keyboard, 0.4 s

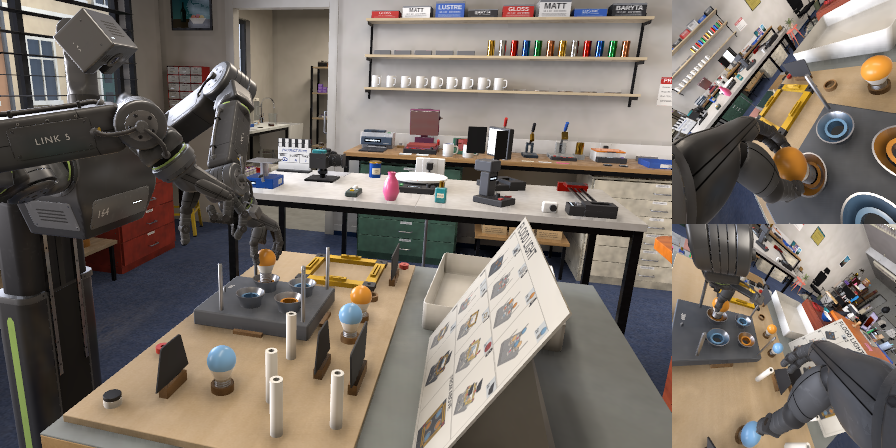R -191 227 770, 0 100 0, 87 0 48, 68, tips 13 -1 105, 20 80 105, 5 79 105, -8 34 55, -18 33 50. L -142 356 1040, 0 100 1, -60 1 -80, 38, tips 12 -13 104, 20 -63 106, 5 -63 105, -9 -36 47, -18 -35 43. Base. Camera 476, 1 26 97, 100 -3 0

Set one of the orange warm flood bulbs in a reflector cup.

R> x1 L> f5 s1 x15
